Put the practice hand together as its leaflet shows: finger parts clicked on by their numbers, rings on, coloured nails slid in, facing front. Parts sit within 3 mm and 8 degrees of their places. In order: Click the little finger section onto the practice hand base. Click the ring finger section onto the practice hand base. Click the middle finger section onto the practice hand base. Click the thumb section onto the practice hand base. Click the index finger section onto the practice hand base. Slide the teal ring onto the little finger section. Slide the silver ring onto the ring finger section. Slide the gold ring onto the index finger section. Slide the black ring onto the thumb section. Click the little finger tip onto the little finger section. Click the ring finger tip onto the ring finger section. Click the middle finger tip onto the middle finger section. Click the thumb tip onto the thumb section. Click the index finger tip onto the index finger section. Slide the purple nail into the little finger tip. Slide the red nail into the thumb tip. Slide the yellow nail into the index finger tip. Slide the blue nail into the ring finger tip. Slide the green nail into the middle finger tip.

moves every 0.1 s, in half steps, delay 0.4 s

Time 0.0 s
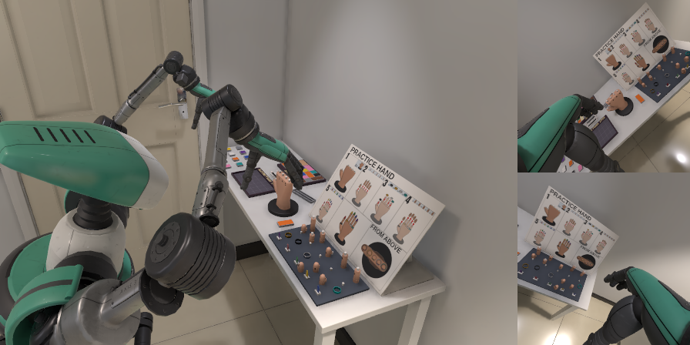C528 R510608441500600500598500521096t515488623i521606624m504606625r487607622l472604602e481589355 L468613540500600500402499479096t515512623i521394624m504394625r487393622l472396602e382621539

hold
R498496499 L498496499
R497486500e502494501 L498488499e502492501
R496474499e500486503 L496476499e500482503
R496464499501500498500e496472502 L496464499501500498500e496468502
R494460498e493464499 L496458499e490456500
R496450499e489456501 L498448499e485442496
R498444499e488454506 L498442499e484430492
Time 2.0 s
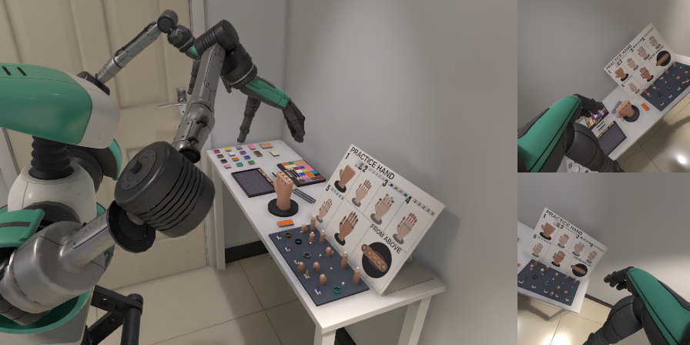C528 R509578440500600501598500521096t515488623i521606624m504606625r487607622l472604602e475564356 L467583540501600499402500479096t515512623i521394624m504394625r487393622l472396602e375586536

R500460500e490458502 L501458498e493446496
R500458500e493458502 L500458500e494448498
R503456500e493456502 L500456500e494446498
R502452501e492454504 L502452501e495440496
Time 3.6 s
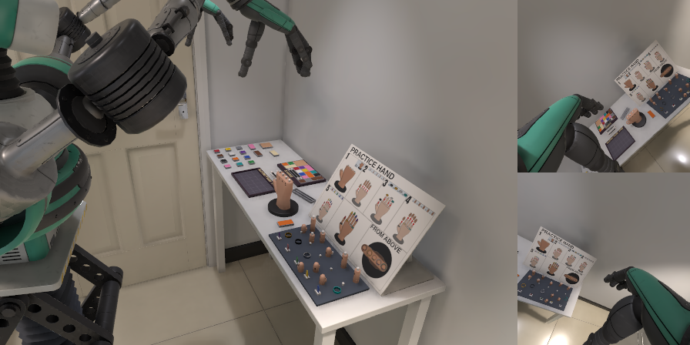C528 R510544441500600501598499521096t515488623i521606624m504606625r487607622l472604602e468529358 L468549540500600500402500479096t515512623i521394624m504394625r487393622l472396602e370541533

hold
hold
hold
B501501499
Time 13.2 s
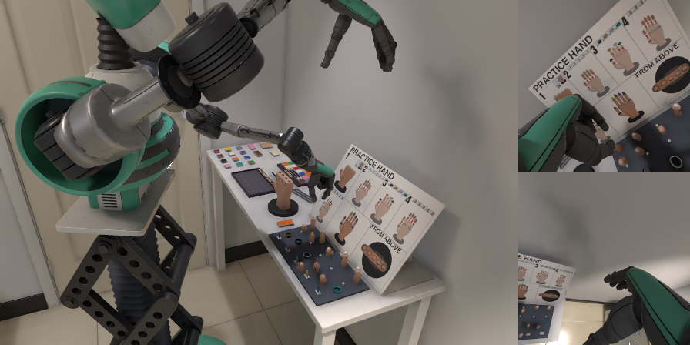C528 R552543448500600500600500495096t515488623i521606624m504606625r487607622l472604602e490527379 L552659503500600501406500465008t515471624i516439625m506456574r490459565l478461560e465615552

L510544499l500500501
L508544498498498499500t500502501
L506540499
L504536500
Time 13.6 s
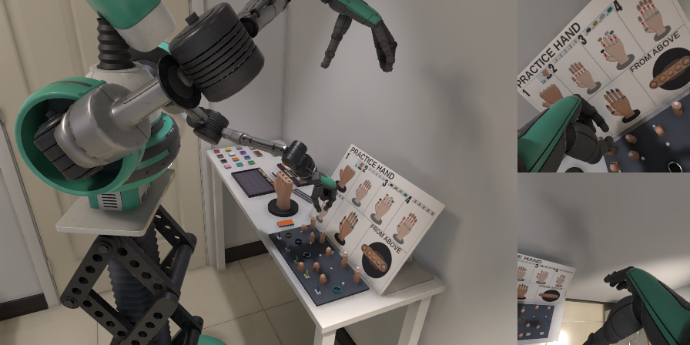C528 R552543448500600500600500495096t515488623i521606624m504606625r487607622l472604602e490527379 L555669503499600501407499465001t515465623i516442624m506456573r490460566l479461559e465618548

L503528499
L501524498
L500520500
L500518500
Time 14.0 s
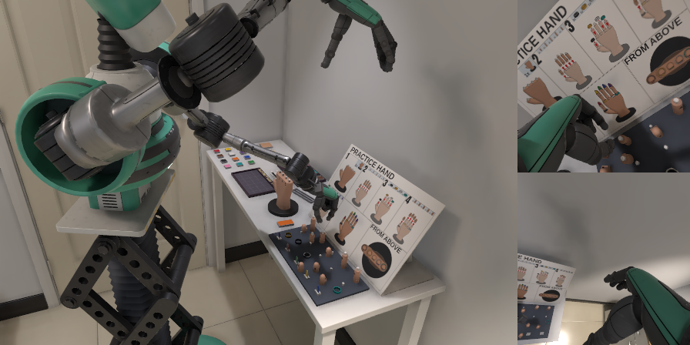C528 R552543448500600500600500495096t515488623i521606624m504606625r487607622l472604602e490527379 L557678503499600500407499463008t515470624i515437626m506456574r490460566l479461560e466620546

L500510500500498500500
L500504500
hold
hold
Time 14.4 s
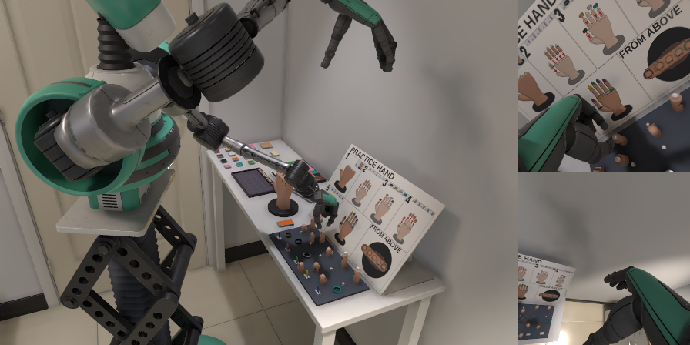C528 R552543448500600500600500495096t515488623i521606624m504606625r487607622l472604602e490527379 L557683502499600500407499463008t515470625i515437626m506456574r490460566l479461560e465621544

L498506496501502498500
L496512495501504498500
L496516495
L498514499
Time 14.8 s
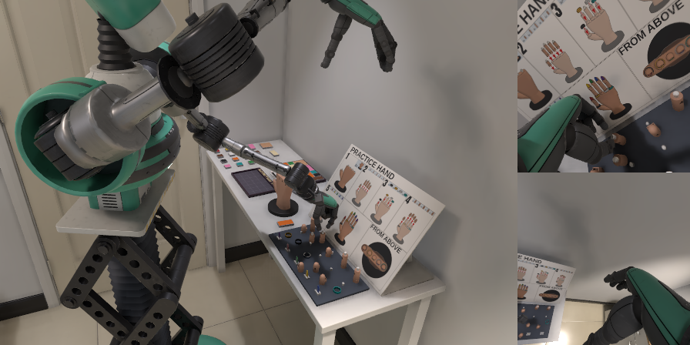C528 R552543448500600500600500495096t515488623i521606624m504606625r487607622l472604602e490527379 L557684503499600500407499463008t515470625i515437626m506456574r490460566l479461560e465622543

L498512499
L500508500
hold
hold
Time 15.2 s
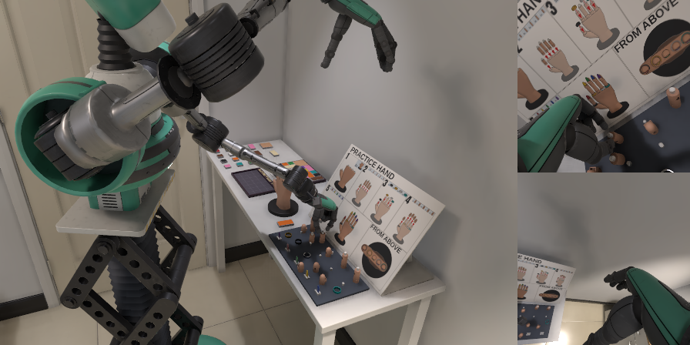C528 R552543448500600500600500495096t515488623i521606624m504606625r487607622l472604602e490527379 L557686502500600501407500464008t515470625i515437626m506456574r490460566l479461560e465622543

hold
Lt500494500i501506500
hold
Lt500494500i501506500
Lt500498499i500503499
Lt501494498i501506498m500500499r500500498l500500499
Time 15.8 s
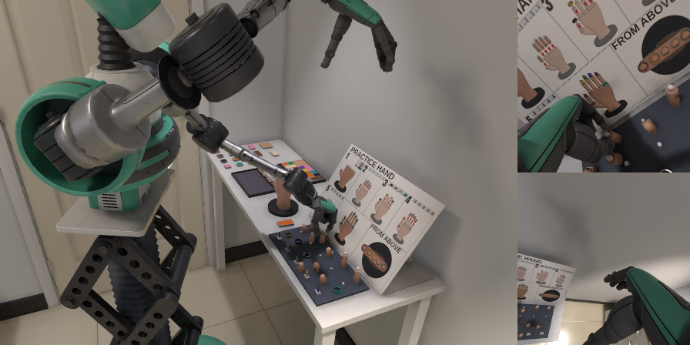C528 R552543448500600500600500495096t515488623i521606624m504606625r487607622l472604602e490527379 L557688502500600500407500464008t515470625i515437626m506456574r490460566l479461560e465623542

Lt501492497i501508497m500500497r500500497l500500497
L499498502t501492498l501500497
L499494502i501506498m500500497r500500497
L500488500t500493498i501507498m500500497r500500497l501499498
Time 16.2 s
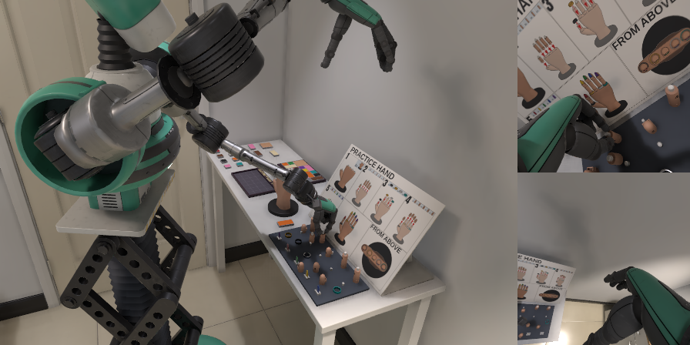C528 R552543448500600500600500495096t515488623i521606624m504606625r487607622l472604602e490527379 L557688502500600500407500464002t515466625i516441626m506456574r490460566l479461560e465623542

L501482498m500500497l500500498
L499478497t500492498m500500497r500500497l500500498
L498480499t501492498m500500497r500500497l500500498
L498486499
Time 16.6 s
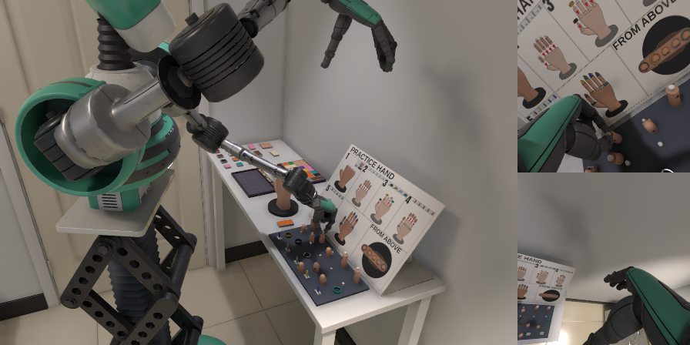C528 R552543448500600500600500495096t515488623i521606624m504606625r487607622l472604602e490527379 L557688502500600501407500464000t515464624i516444625m506456571r490460563l479461557e465622543

L500492500i501508497m500500497r500499497l500499498
hold
hold
Lm500499497r499499498l500499498
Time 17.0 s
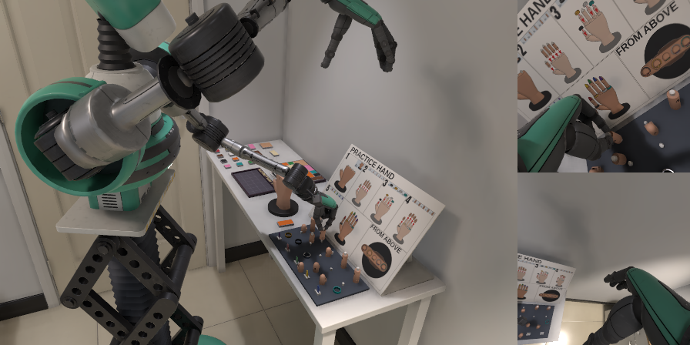C528 R552543448500600500600500495096t515488623i521606624m504606625r487607622l472604602e490527379 L557684502500600501407500464000t515463624i516445625m506456568r490460560l479460554e465622544

L500496500
L498480503
L492460512
L480438530500502500500e487472546
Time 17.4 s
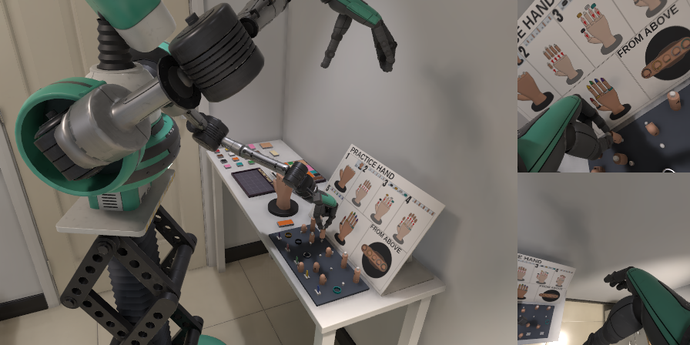C528 R552543448500600500600500495096t515488623i521606624m504606625r487607622l472604602e490527379 L557683502500600500407500464000t515463624i516445625m506456565r491459557l479460552e465622544

L470426550e476458566
L461422568500504500500e464446577
L455428576e455434580
L448436583500504500500
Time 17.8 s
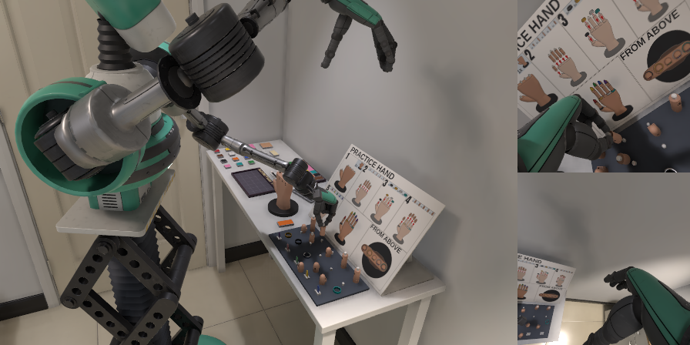C528 R552543448500600500600500495096t515488623i521606624m504606625r487607622l472604602e490527379 L556679503500600501407500464000t515464624i516445625m506455563r490458556l478459551e464621546

L448442588500504500500
L447448589500504500500
L447454589500504500500
L450462584500504500500
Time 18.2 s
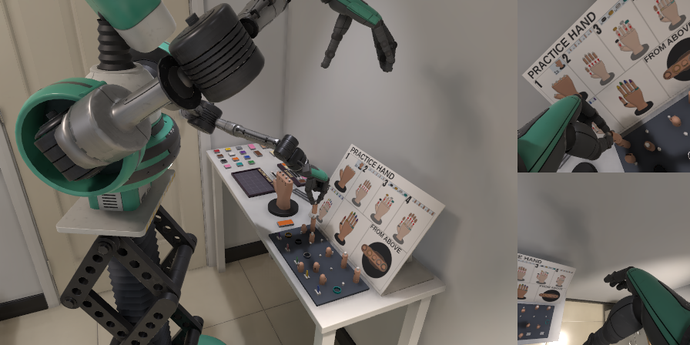C528 R552543448500600500600500495096t515488623i521606624m504606625r487607622l472604602e490527379 L549665515501600500406501466000t515464624i516445625m506455563r490458556l478459551e458611560

L454470575499504502500
L465484558499504502500
L474494543
L486500522
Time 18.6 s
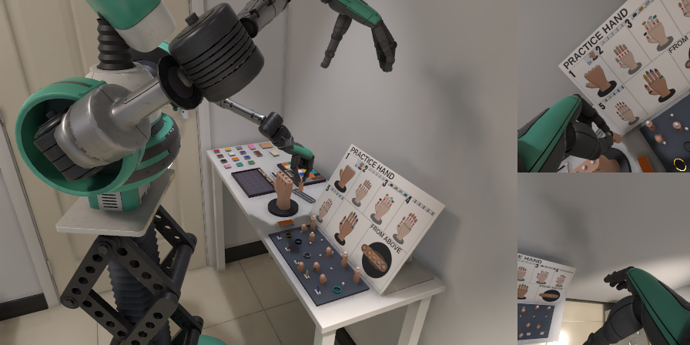C528 R552543448500600500600500495096t515488623i521606624m504606625r487607622l472604602e490527379 L540656531502600500405502468000t515464624i516445625m506455563r490458556l478459551e447587575

L493500510
hold
hold
hold
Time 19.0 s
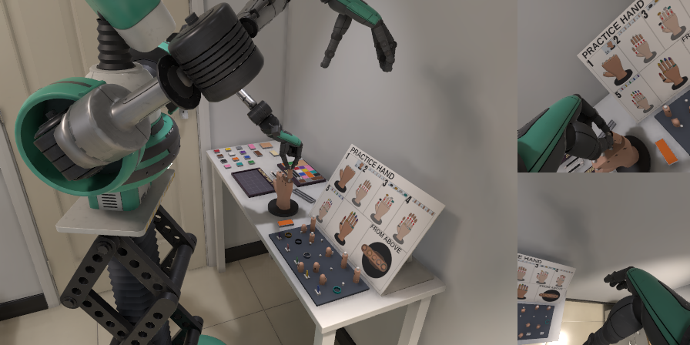C528 R552543448500600500600500495096t515488623i521606624m504606625r487607622l472604602e490527379 L531651546502600500405502470000t515464624i516445625m506455563r490458556l478459551e447555577

L506502499500492500500
L508506498500484500500
L506508499500486500500
L503508499
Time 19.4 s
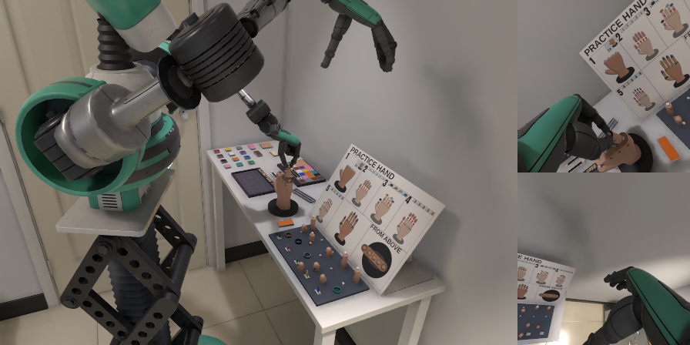C528 R552543448500600500600500495096t515488623i521606624m504606625r487607622l472604602e490527379 L530651547502600500405501470000t515464624i516445625m506455563r490458556l478459551e447553577

L500508500
L500506500
hold
hold
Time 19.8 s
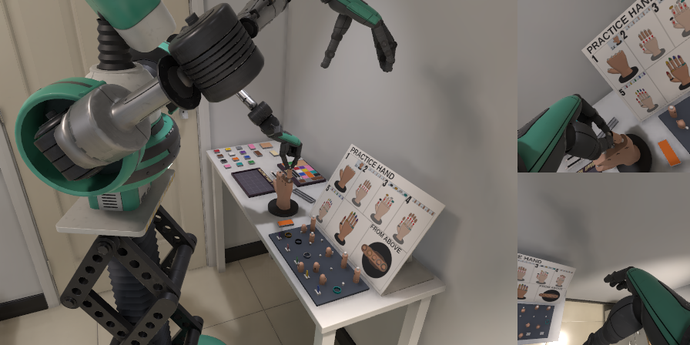C528 R552543448500600500600500495096t515488623i521606624m504606625r487607622l472604602e490527379 L532652547502600500407501464000t515464624i516445625m506455563r490458556l478459551e447558578

hold
L500504500
L501508498
L498510499
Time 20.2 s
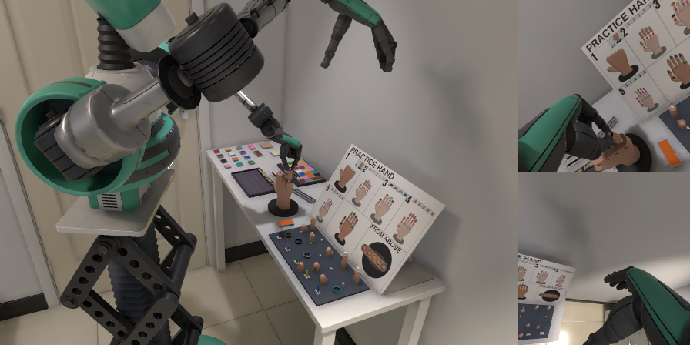C528 R552543448500600500600500495096t515488623i521606624m504606625r487607622l472604602e490527379 L532653547502600500407502463000t515464624i516445625m506455563r490458556l478459551e447560578

L498508499
L500506500
hold
hold
hold
